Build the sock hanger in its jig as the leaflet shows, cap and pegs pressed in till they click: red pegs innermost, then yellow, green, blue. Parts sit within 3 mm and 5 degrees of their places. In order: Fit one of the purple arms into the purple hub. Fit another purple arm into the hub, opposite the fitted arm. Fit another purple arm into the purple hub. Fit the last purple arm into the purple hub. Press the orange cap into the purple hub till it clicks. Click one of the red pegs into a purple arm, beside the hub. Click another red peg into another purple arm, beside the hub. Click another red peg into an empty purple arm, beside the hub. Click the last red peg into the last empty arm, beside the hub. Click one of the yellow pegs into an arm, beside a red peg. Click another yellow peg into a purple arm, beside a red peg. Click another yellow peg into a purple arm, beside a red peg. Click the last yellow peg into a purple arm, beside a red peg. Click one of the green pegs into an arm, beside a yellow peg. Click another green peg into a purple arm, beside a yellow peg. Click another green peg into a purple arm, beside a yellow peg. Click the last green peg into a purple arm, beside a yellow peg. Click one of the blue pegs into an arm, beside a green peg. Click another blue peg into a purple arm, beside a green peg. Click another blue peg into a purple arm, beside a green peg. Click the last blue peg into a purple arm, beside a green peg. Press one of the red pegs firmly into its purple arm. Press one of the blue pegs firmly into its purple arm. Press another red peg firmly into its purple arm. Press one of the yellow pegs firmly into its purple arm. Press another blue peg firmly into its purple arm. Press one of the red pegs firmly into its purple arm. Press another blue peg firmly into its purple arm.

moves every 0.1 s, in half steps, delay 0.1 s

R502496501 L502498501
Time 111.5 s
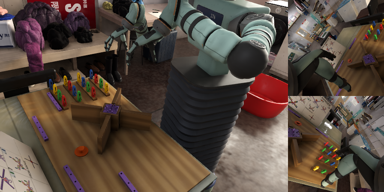C534 R478604510500600500407500464081t513490603i518589604m503590605e521609569 L507579427500600500593500536081t513510603i518411604m503410605e569547374

B502499505
L502496501 B508497519
B516496536
B522494550
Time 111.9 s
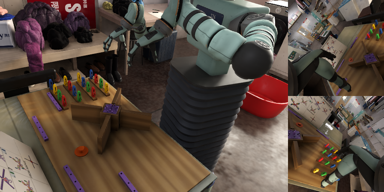C534 R476603505500600500408500460081t513490603i518589604m503590605e517608567 L508578424500600500592500540081t513510603i518411604m503410605e571547373

B526493558
B527493561
B526493558
B521494548
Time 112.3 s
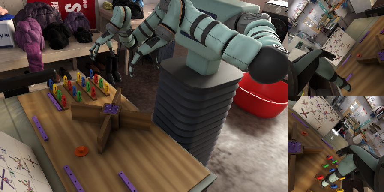C534 R463604482500600500417500445081t513490603i518589604m503590605e496608552 L509579408500600500583499555081t513510603i518411604m503410605e581548370

B514496534
B507498516
hold
hold
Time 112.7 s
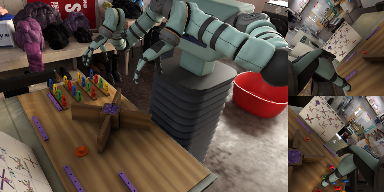C534 R460604470500600500422500438081t513490603i518589604m503590605e484609541 L513579401500600500578500562081t513510603i518411604m503410605e589547368

hold
hold
hold
hold
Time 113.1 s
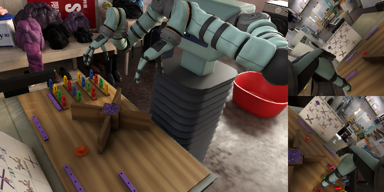C534 R460603471500600500422500438081t513490603i518589604m503590605e484608540 L513579401500600500578500562081t513510603i518411604m503410605e588547368

hold
hold
R503498503 L503500503
R502510501e478494516 L502510501e501492498
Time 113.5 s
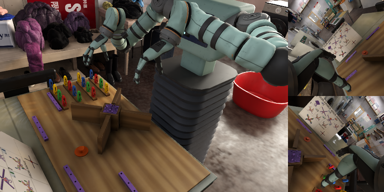C534 R460604471500600500422500438081t513490603i518589604m503590605e484609540 L513579401500600500579500562081t513510603i518411604m503410605e588547368

R500526500e461494530 L500524500e503490497
R500540500e457502532 L500538500e501506496
R499546502e460504531 L499548502501500498500e500518494
R502548501e465506528 L502550501e497524495
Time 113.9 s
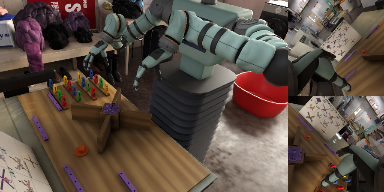C534 R460611470500600500421500438081t513490603i518589604m503590605e478608546 L513586401500600500578500562081t513510603i518411604m503410605e589547368

R502540501e469508521 L502540501e497524495
R502536501e468508515 L503536503e497526495
R503538503e470508514 L503538503e495528493
R502536501e470506511 L503538500e495528493
